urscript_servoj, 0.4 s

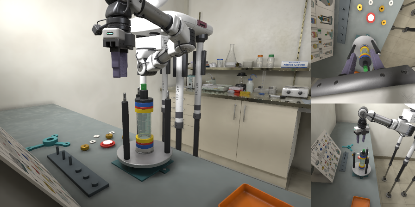R joints -75 107 78 80 75 103 56, 710 304 280, 1 -1 -100, -91 -42 0, 40. Torso joints 676. Base. Camera 1077 737 302, -76 -61 -20, -63 78 0
servoj([-1.3137, 1.8659, 1.3689, 1.3996, 1.3016, 1.8058, 0.9854])
rq_move(163)
set_torso([0.676])
set_base([0.000, 0.000, 0.0000])

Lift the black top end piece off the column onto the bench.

servoj([-1.3865, 1.8348, 1.3956, 1.3152, 1.3510, 1.8011, 1.1317])
